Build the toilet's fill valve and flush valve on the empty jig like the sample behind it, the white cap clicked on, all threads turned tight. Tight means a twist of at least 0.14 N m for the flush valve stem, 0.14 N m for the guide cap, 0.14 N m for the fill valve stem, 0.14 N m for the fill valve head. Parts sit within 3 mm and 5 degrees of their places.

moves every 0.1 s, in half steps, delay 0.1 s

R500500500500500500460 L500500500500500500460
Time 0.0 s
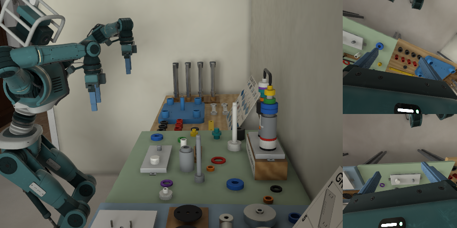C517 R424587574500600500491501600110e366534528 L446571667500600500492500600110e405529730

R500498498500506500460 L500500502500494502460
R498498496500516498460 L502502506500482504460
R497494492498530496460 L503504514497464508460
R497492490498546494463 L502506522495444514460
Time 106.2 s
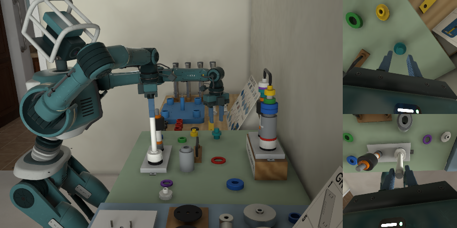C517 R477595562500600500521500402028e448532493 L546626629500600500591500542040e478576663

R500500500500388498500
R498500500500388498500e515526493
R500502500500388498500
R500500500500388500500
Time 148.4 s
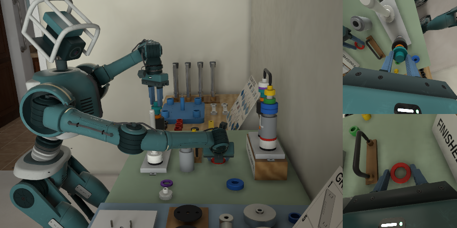C517 R540644572506566574600500491056e466595505 L481593591500600500422500562033e471546666

L500500500500458500482
hold
L500500500
hold
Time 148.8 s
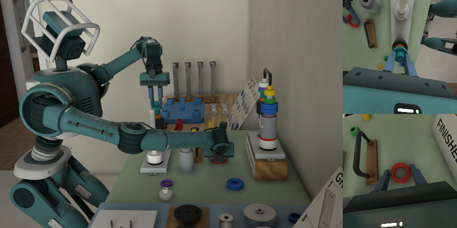C517 R540644571506566574600500491055e466595505 L481593591500600500404500527023e469543666

hold
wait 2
L500500500500524500500
L500500500500564500500
L500500500500590500500
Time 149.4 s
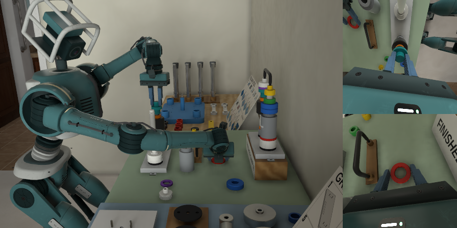C517 R540644571506566574600500491055e466595505 L481593591500600500406500534023e470544666

L500500500500594500500
L500500500500596500500e508518499
L500500500500596500500
L500500500500596500500
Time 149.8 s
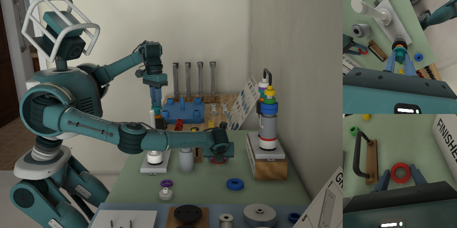C517 R540644572506566574600500491055e466595505 L481593591500600500448500585023e472549666

L502500500500596500500
L502500500500596500500e506516496
L500500500500598498500
L500500500500596498500
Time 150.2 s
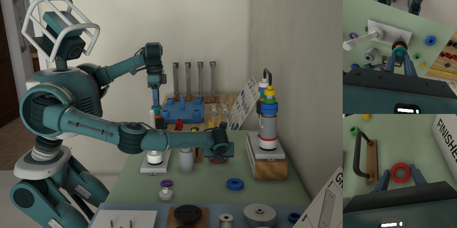C517 R540644572506566574600500491055e466595505 L481593591500600500516500599023e474553665

L502500500500592498500
L502500500500584500500
L500500500500578500500
L500500500500572500500e502506498
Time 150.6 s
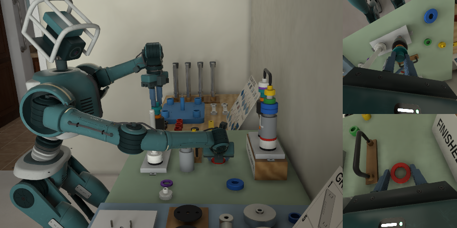C517 R540644571506566574600500491055e466595505 L481593591500600500573500569023e475557665

L500500500502566500500
L500500500502548500500
L500500500500524500500
hold
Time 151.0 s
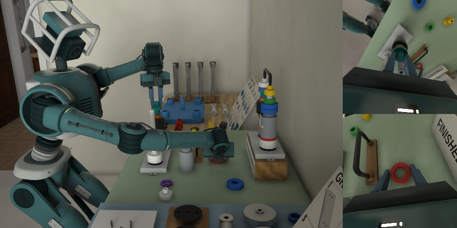C517 R540644571506566574600500491055e466595505 L481593591500600500595500531023e476558664

hold
hold
L500500502500500500518
hold
hold
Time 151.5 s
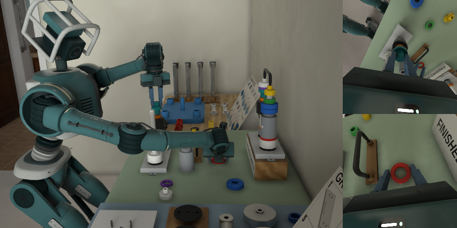C517 R540644571506566574600500491055e466595505 L481593591500600500596500528025e476559664

hold
R500496500 L500496500500500500533
R500480502 L500482500
R496458500500498500500 L500468498
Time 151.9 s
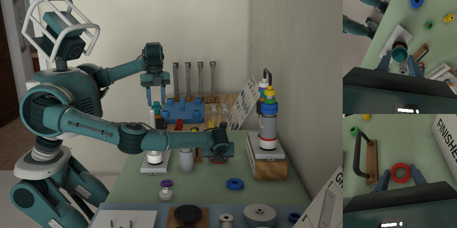C517 R540643572506566574600500491055e466595505 L481593591500600500596500528049e476559664

R478426496500494500500 L500466498498492500500
R460400493500492500500 L500472502496478500500
R441390490500492500500 L504476506492454499500
R427392488500492500500 L509476513490432497500e482474529
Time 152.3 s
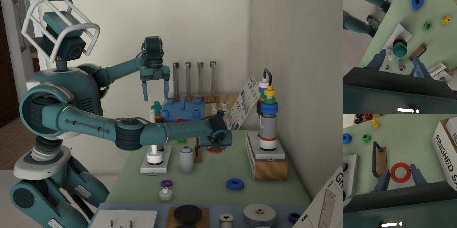C517 R535629571504567574600500495055e465588498 L481587591500600499594501535074e475556664

R419396486502494500500 L514482521490418495500e471460540
R415396486502496500500 L518488529492412495500e469464544
R413400485502496502500 L517498537494412496500e473480540
R411402487 L519504544498412496500e477488536
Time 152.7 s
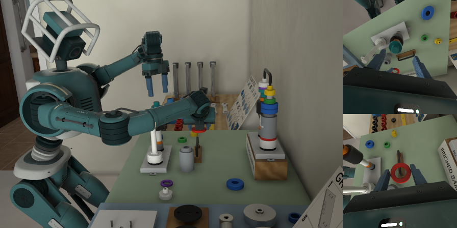C517 R519607567502567574600499498055e457577482 L484583595505600493560502580074e470549671

R407406487 L517512547500410498500e480492533
R403412489502496500500 L512516549502410498500e482494529
R394428490502490500500 L510522549504410500500e482496525
R394448492500488502500e455478465 L506526549504412502500e484498523
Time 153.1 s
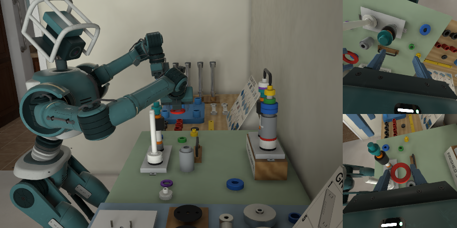C517 R499587564501567575600499500055e447569471 L487585605511599498499502600074e465547678

R418472494500488502500e466486475 L503532546502412504500e486504523
R446488498 L499536546502410506500e486508525
R474498500502494502500 L497542544502412506500e486510527
L493544540500412506500
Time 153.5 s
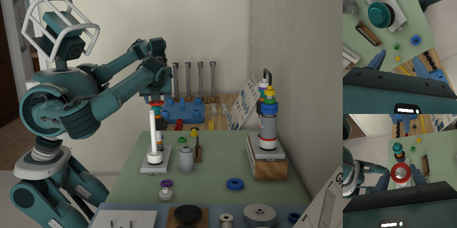C517 R481581563495567574600499507055e439566465 L488591615506600506438499578074e462548684

R500500500500498500500 L489546537498410504500
L485550535496410504500
L483554533496410502500e475522538
L484558531496410502500
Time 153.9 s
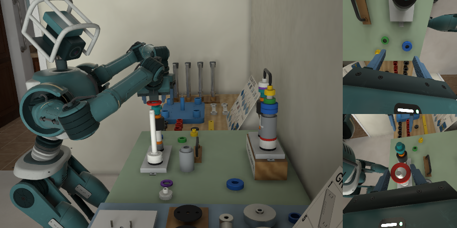C517 R480581562494567574600500508055e439566465 L486600623499600507405497532074e459552690

L482562529496410500500
L480566527496412498500
L480568525498412496500
L478570522498412496500
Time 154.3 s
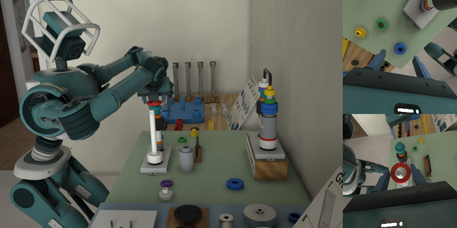C517 R480581562494567574600500509055e439566465 L482615630496600501409497459074e453558698

L476572522500412496500
L478568520502420496500
L485552515502440498500
L489532509500464498500
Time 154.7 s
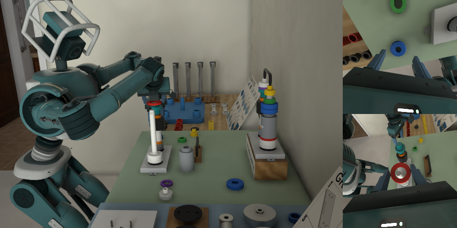C517 R480580562494567574600500509055e439566465 L478630635499600500450499413074e448565704

L494516504500482500500
hold
hold
hold
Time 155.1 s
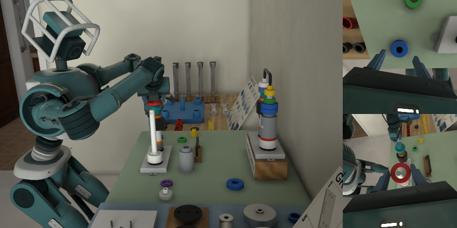C517 R480581562494567574600500509055e439566465 L476634636500600500466500406074e447567705

hold
R489508507
R481516513
R485526509
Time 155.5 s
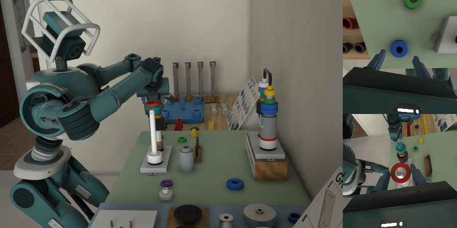C517 R478582563494567574600500509055e439566464 L476634636500600500466500406074e447567705

R494532504
R500536500
R500540498
R500550500
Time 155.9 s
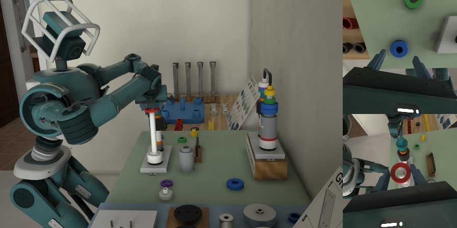C517 R477589564494567574600500509055e438569464 L476634636500600500465500406074e447567705

R500562500
R500570500
R500570498498502500496
R500570498498502500509
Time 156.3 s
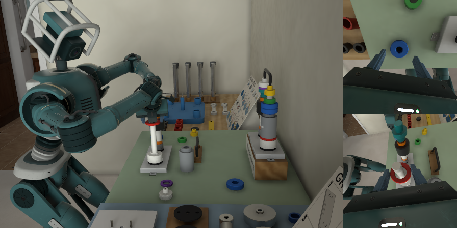C517 R477602564494566574600500509057e437574463 L476634636500600500465500406074e447567705

R500570500e496518496
R500572500 Le500496500
R500570498
R498570498
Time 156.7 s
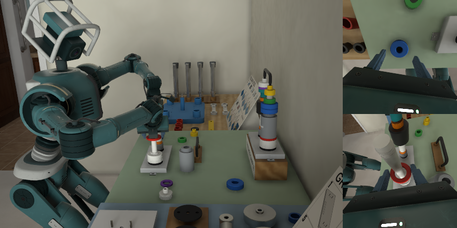C517 R477617564494567574600500508057e437578462 L476634636500600500465500406074e447567705

R500568500
R500552500
R500536500
R500520498
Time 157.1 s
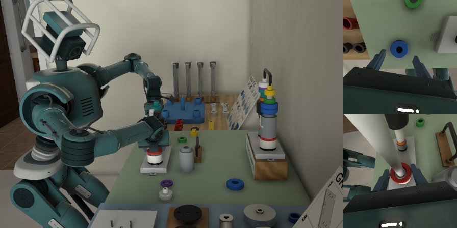C517 R477629564494566574600500508058e437584462 L476634636500600500465500406074e447566705

R500508498498500500516
R500504498
hold
hold
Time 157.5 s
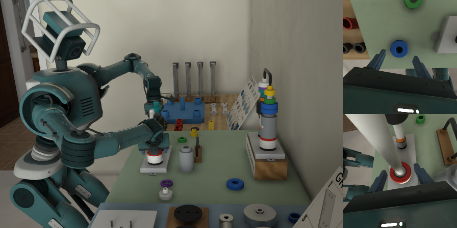C517 R477631564494567574600500508074e437585463 L476634636500600500465500406074e447566705

hold
hold
R500486494
R501474488
R503468482500510498500
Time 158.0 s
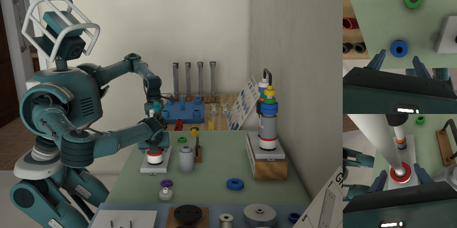C517 R477629563494567574600500508074e436584462 L476634636500600500465500406074e447566705

R508468477498522496500
R518466453495542492500
R531466434491560491500
R553468440494568498500
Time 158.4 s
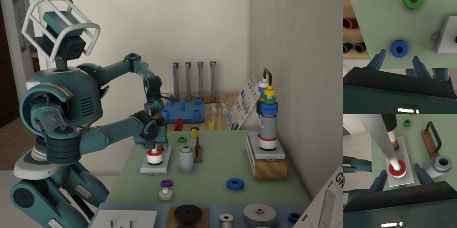C517 R480622556514569571599495485074e429580458 L476634636500600500465500406074e447566705

R575474463500566504500
R593488493506562504500
R597498515510556503500
R577502520510542503500
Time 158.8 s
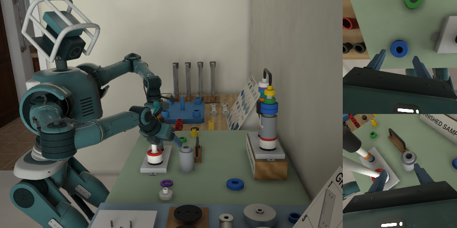C517 R497618550544569558582497442074e427576456 L476634636500600500466500406074e447566705

R549502514508526501500e537500521
R524502506504512500500
hold
R500500500500502500500
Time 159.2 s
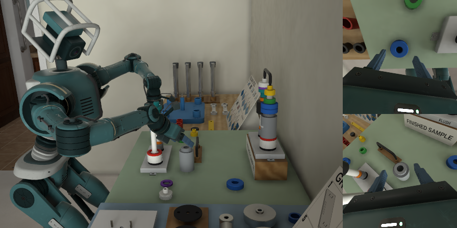C517 R506618553552567553571501429074e435576461 L476634636500600500465500406074e447566705

hold
hold
hold
R508510507500500500492
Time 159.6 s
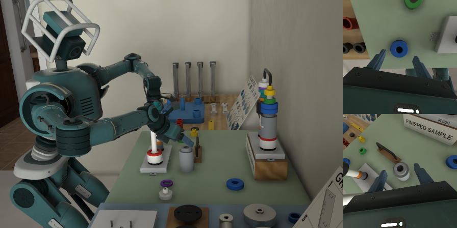C517 R506618553553567553570500429074e435576461 L476634636500600500465500406074e447566705

R513520515
R515540517498500500500
R513556515
R505560508
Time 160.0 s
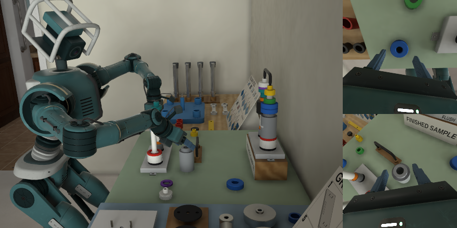C517 R508622555553567552570500429066e438579463 L476634636500600500465500406074e447566705

R500552502
R498542498
R500532498e502508502
R500518500
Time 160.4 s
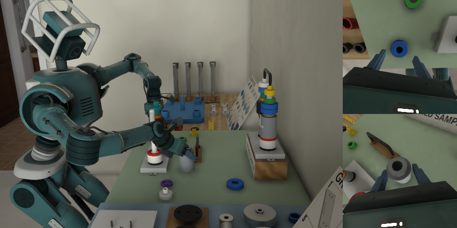C517 R509634556553567552570500429066e440584465 L476634636500600500465500406074e447566705

R500504500500498500481
hold
hold
R500500500
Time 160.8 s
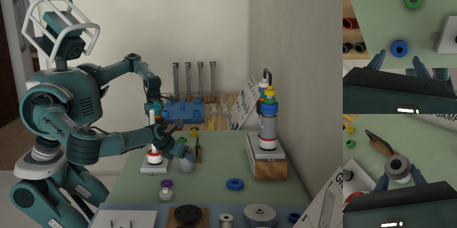C517 R509635556553567553571500429054e440584465 L476634636500600500465500406074e447566705

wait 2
R500484500500500500504
R500462502500498500500
R498430504500492500500
R492404505500484500500
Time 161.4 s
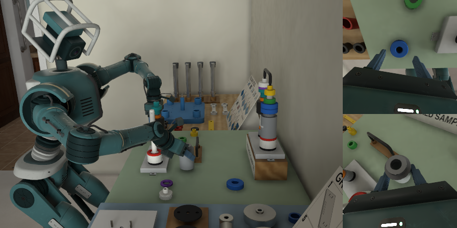C517 R509632556552567553571500430054e440583464 L476634636500600500465500406074e447566705

R485386509500478500500
R479376512502472500500
R473376516502468500500
R468378520502466500500e500458504
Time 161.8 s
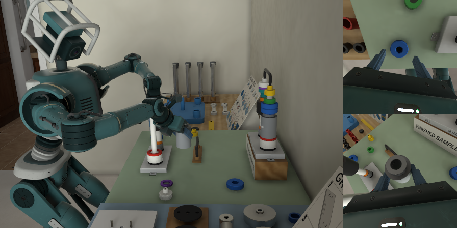C517 R506609558544567560581500441054e438573463 L476634636500600500465500406074e447566705

R464380523502464500500
R462380525502466500500
R464386523500472500500
R468394522500480500500
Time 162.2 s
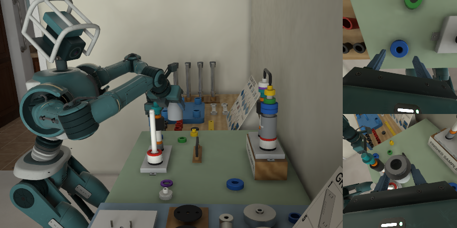C517 R499587561529567568592500461054e439565465 L476634636500600500465500406074e447567705

R477420516502488500500
R487450509502494500500
R496476504
hold
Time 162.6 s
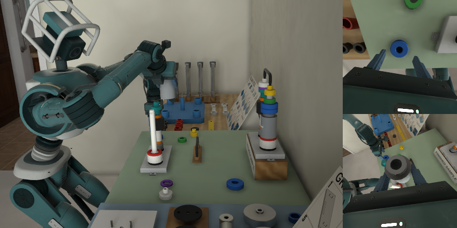C517 R493567565520567572596500473054e442559468 L476634636500600500465500406074e447566705

R500500500500500500500
hold
hold
R482502499 L502510502500500498494
R462504497 L504522502
